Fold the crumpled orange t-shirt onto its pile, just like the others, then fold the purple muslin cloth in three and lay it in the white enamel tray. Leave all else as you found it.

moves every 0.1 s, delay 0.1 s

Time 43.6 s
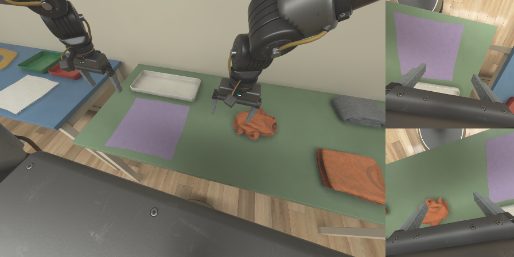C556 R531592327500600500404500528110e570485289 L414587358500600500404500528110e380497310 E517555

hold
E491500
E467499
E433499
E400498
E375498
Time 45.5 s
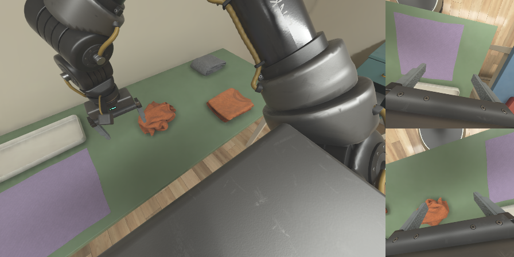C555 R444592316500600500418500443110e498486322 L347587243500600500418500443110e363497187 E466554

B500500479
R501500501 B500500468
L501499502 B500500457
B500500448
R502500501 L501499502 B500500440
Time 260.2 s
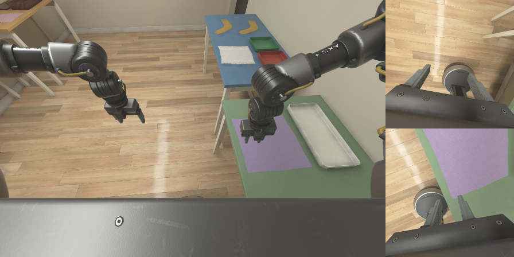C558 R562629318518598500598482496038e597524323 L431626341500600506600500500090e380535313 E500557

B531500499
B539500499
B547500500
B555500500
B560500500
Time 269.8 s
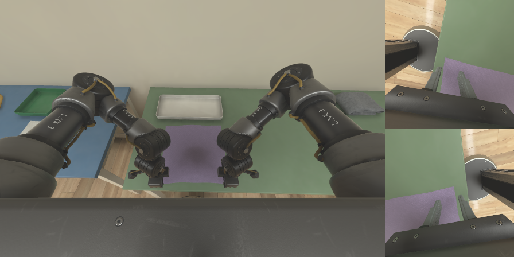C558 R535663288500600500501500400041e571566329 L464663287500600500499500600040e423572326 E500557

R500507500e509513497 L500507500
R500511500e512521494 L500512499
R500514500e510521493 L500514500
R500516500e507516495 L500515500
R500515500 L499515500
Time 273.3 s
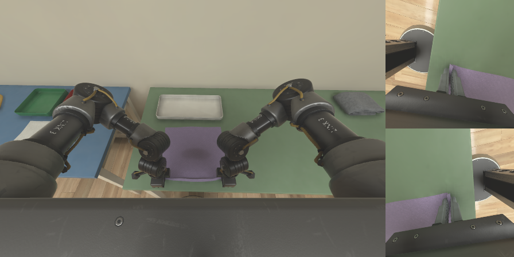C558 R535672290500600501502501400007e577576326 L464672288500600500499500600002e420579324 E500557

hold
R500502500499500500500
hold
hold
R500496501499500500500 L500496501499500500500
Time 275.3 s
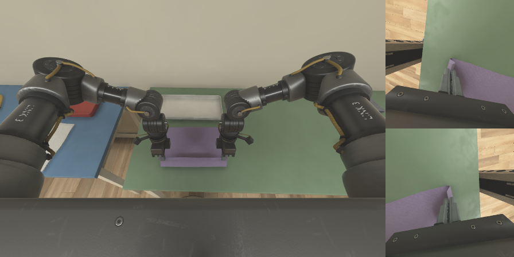C558 R535657310500595469501469405002e587557328 L463657309500595469499531595002e410560327 E500557

R500509519493500500500 L499509519494500500500
R500510518493500500500 L500510518494500500500
R500511516494500500500 L500511517494500500500
R500512515495500500500 L500512516495500500500
R500514514496500500500 L500514514495500500500
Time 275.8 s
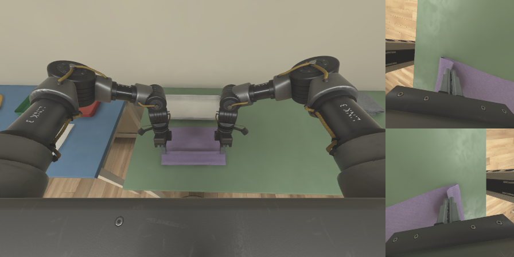C558 R535662319500591459501459409002e581561329 L463662318501591459499541591002e415563327 E500557

R500516513496500500500 L500516512496500500500
R501515510497500500500 L500514510497500500500
R500510507498500500500 L500511507498500500500
R500506502
hold
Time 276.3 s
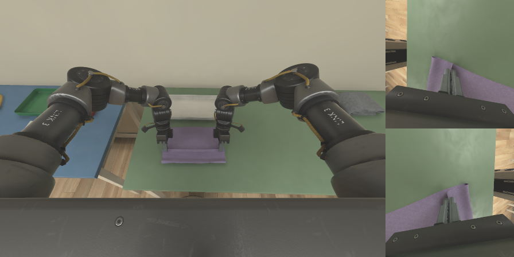C558 R535668324500588453501453412002e574566329 L463669323501588453499547588002e423568327 E500557

hold
hold
R500500501502500499528 L499501500502500500528
R500500501505500499500 L499501501505500500500
R500500500508500500500 L500500500508500500500
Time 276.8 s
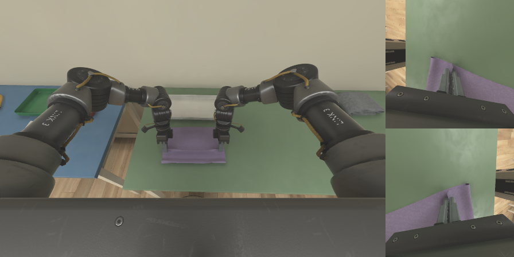C558 R535669324501589455501455411003e574566329 L463669323501589455499545589013e423568327 E500557

R500500500510500501500 L501500500510500500500
R500501500511500501500 L501501500511500500500e489494500
R500501500511500500500e509494500 L500501500511500500500
R500501500511500500500 L500500500511500500500
R500500501510500500500 L500500501510500500500
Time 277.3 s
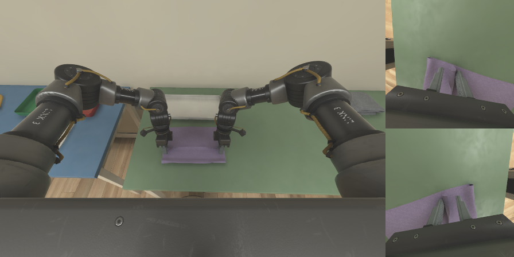C558 R535669325500595470501470405030e580564329 L463669324500595470499530595030e417566327 E500557

R500500500508500500500 L500500501508500500500
R500500500506500500500 L500500500506500500500
L500500500
hold
hold
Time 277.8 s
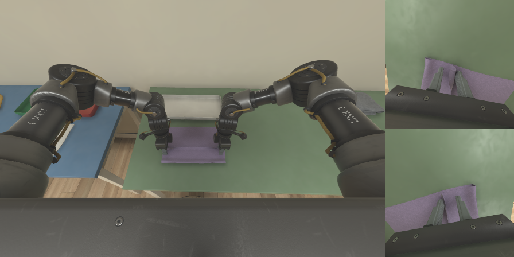C558 R535669325500598482501482402030e582563329 L463669324500598483499517598030e414565327 E500557

R500500504501500500510 L500500503501500500510
R500500507502500500500 L500500507502500500500
R500499513503500500500 L500500512503500500500
R499499517504500500500 L500500517504500500500
R499499520504500500500 L500499521504500500500
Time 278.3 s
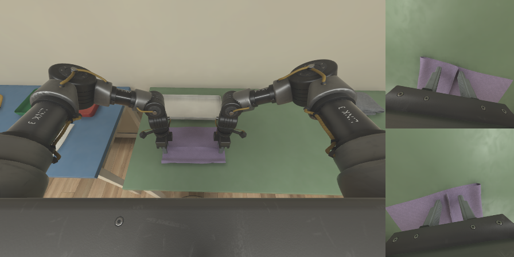C558 R535669329500599486501486401040e582563329 L463669327500599485499515599040e414565327 E500557

R499498522504500500500 L501498523504500500500
R500491525504500500500 L501491525504500500500
R500485528505500500500 L500484528505500500500
R501484531506500500500 L500483531506500500500
R501487533505500500500e494487503 L501487533505500500500e507487503
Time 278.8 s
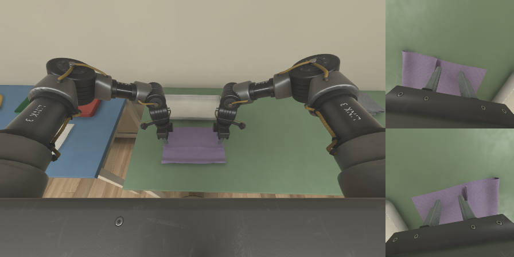C558 R535665341500600493501493400040e581560329 L463665341500600493499507600040e416562327 E500557

R501494534504500500500 L502495533504500500500e512492503
R500500534503500500500 L501500534503500500500
R501505527502500500500 L500505527502500500500
R500506519502500500500 L501505520502500500500
R500503510 L500503510
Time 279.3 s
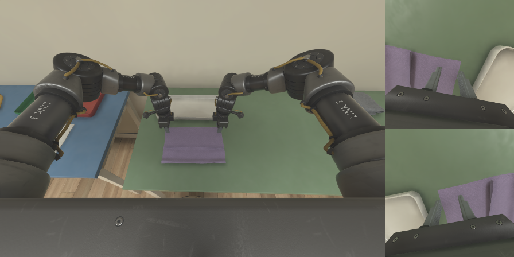C558 R535664357500600499501499400040e576557330 L464664356500600499499501600040e421559329 E500557

hold
hold
hold
R500498488499500500500 L500499488499500500500
R500497474498500500500 L500497475498500500500
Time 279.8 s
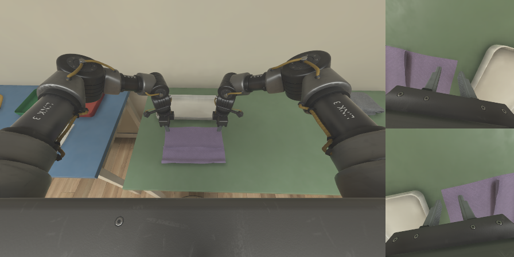C558 R535664359500600500501500400040e575558330 L464664358500600500499500600040e422560329 E500557

R500496460497500500500 L499495462497500500500
R500495451496500500500e515496498 L499495454496500500500
R500496449495500500500 L499497451495500500500
R500498451495500500500 L499498453495500500500e489500498
R500501452495500500500 L499501455495500500500e492503498
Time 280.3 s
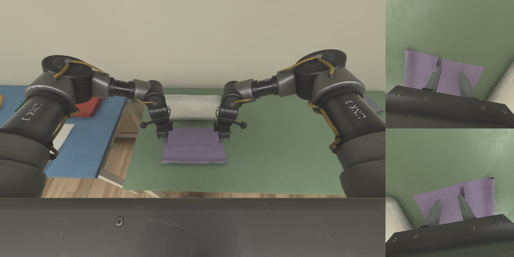C558 R535663337500600494501494400040e582557330 L463663337500600494499506600040e415560328 E500557

R500503452495500500500 L500502455495500500500e494505498
R500504458496500500500 L501504461496500500500
R500507469496500500500 L500507471496500500500
R500512485 L500513486
R501517499 L500516499
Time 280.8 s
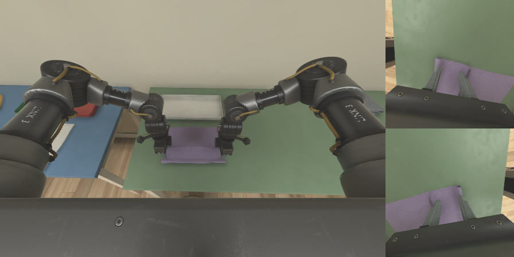C558 R535665317500599487501487401040e585561329 L463665318500599487499513599040e412563327 E500557

R500513508 L500513506
R500506511 L499506509
R499501513 L500501511
R500500514 L500500512
R500500515 L500500512
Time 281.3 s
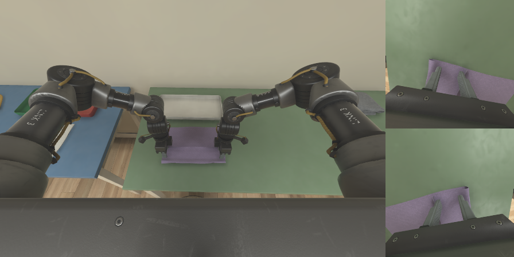C558 R535669321500599486501486401040e584564328 L463669322500599486499514599040e413566326 E500557

R500501513 L500501511
R500502510e494497502 L501502509
R500502507e496499501 L500502506
R500502503e496500501 L500503503
R500503501e499502500 L500503501
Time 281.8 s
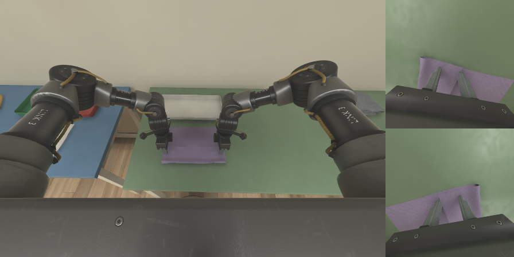C558 R535670326500599486501486401040e583563328 L463670326500599486499514599040e414566326 E500557

hold
hold
hold
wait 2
R500492502 L500492502
R500484505501500500500 L500484505501500500500
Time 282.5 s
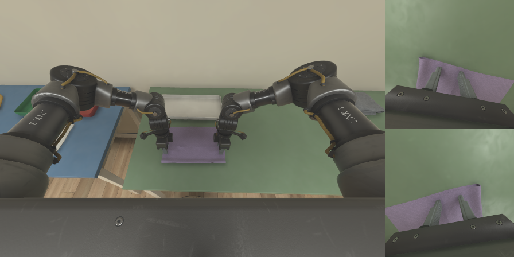C558 R535670327500599486501486401040e582564328 L463670326500599486499514599040e414566326 E500557

R500480515503500500500 L500480514503500500500
R500483525504500500500 L500482523504500500500
R500487539505500500500 L500487537505500500500e507484504
R500492548505500500500 L500492547505500500500
R501499553505500500500 L500499552505500500500
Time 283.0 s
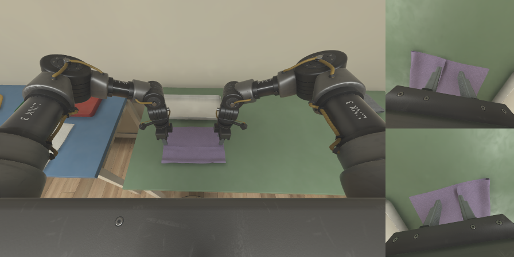C558 R535662339500600492501492400040e583557330 L463662339500600492499508600040e414559328 E500557

R501506549505500500500 L499506549505500500500
R501511537504500500500e483506502 L500512536505500500500
R501514525504500500500 L499515524504500500500
R500516512 L500516512
R499518503 L500517504
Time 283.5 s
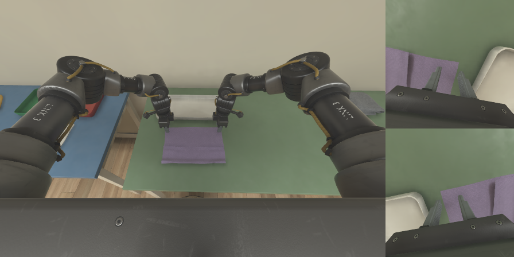C558 R535667359500600499501499400040e575559330 L463667358500600499498501600040e422561329 E500557

R500515500 L501515500
R500511500 L500511500
R500506500 L499506499
hold
hold
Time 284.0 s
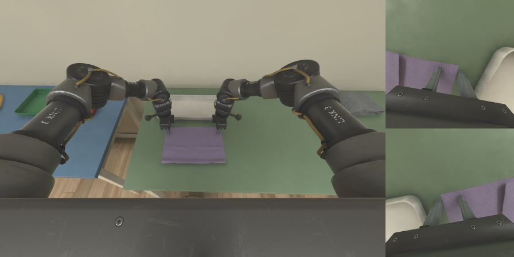C558 R535672360500600500501500400040e573564330 L463672359500600500499500600040e424566328 E500557

hold
R500502500500500500497 L500502500500500500497
hold
hold
R500502500501500500497 L499501500501500500497
hold
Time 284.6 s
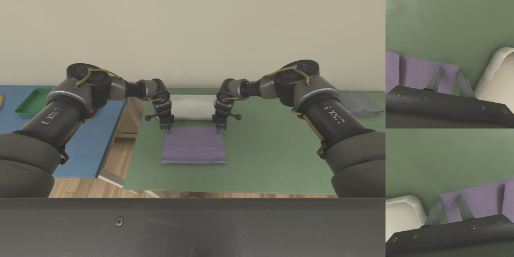C558 R535672360500600500501500400035e573564330 L463672358500600500499500600034e424566329 E500557

R500502500500500500497 L499502501500500500497
hold
R500502500500500500497 L500502501500500500497
hold
R500502501500500500497 L500501501500500500497
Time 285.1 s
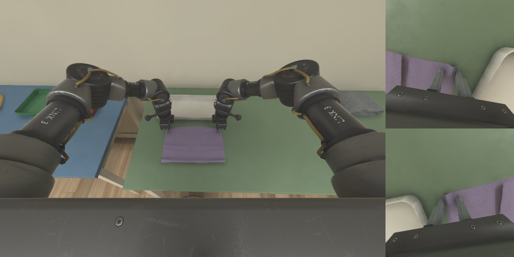C558 R535672360500600500501500400029e573564330 L463672358500600500499500600028e424566328 E500557

hold
R500502501501500500497 L500502501500500500497
hold
R500502500500500500497 L500501500501500500497
hold
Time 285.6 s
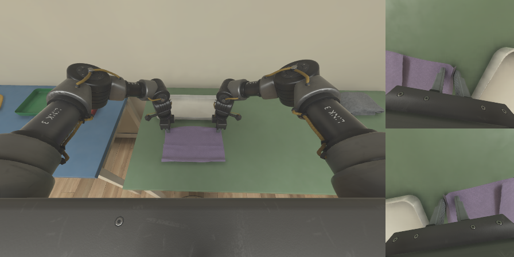C558 R535672360500600500501500400021e573564330 L463672359500600500499500600020e424566329 E500557

R500502500500500500497 L500502501500500500497
hold
R500502501500500501497 L500502500500500500497
hold
R500502501500500500497 L499502500500500500497
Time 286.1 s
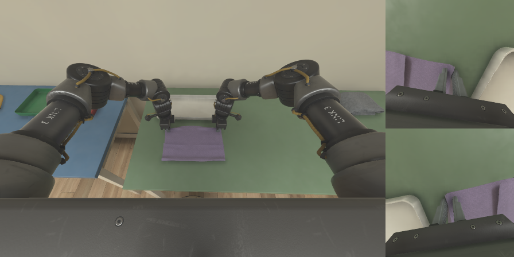C558 R535672360500600500502500400015e573564330 L463672358500600500499500600014e424566329 E500557

hold
R500502500501500500497 L499502501500500500497
hold
R501502500500501500497 L500502501500500500497
hold
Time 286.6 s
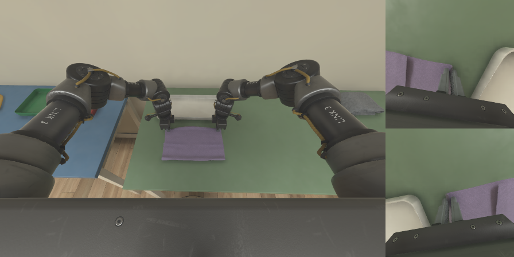C558 R535672360500600500502500400003e573564330 L463672359500600500499500600002e424566328 E500557

R500502500
hold
L500502499
R500502499
hold
R500502498 L500502499
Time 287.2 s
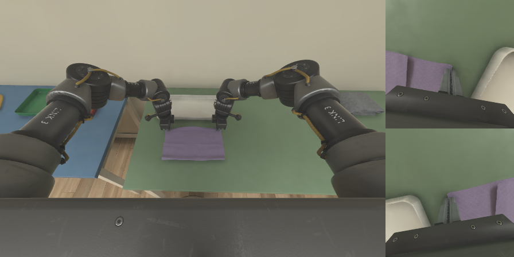C558 R535672360500600500501500400003e573564330 L463672358500600500499500600002e424566328 E500557

L500502498
R500502498
R500502498 L500502498
hold
R501502498 L499502498
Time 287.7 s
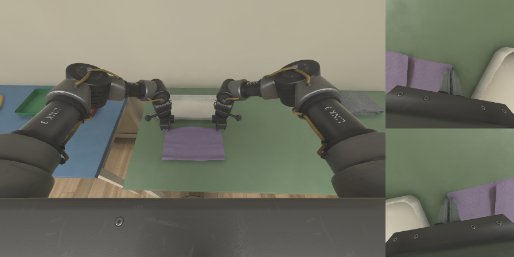C558 R535672359500600500501500400003e573564330 L463672358500600500499500600002e423566328 E500557

R501502498 L499502498
R500502498 L500502498
R500502498 L500502498
hold
L500502498
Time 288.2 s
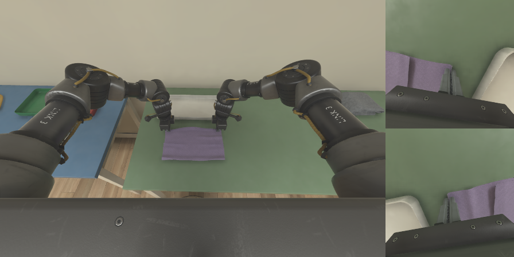C558 R535672358500600500501500400003e574564330 L463672357500600500499500600002e423566328 E500557

hold
hold
hold
hold
hold
hold
